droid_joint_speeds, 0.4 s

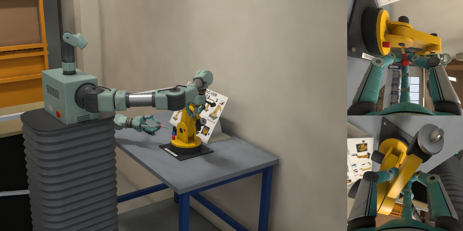R joints 93 45 -85 74 -106 104 1, 588 -272 257, 3 35 -94, -100 9 0, 16, tips 0 -24 146, 6 10 141, -4 10 141. L joints 38 34 -73 103 -68 -17 -23, 528 -30 136, 62 -79 1, 45 37 82, 14, tips 0 14 146, 13 -8 146, -13 -8 146. Torso joints 345. Base. Camera -850 -2006 1059, 57 75 -34, 80 -60 1

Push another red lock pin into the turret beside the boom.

[0.00, 0.00, 0.00, 0.00, 0.00, 0.00, 0.00, 0.99, 0.000, 0.000, 0.000, 0.000, 0.000, 0.000, 0.000, 0.000, 0.000, -0.08, -0.46, -0.20, 0.00, 0.69, -1.01, -0.93, 1.00, 0.000, 0.000, 0.000, 0.000, 0.000, 0.000, 0.000, 0.000, 0.000, 0.001, 0.000, 0.000, 0.000]
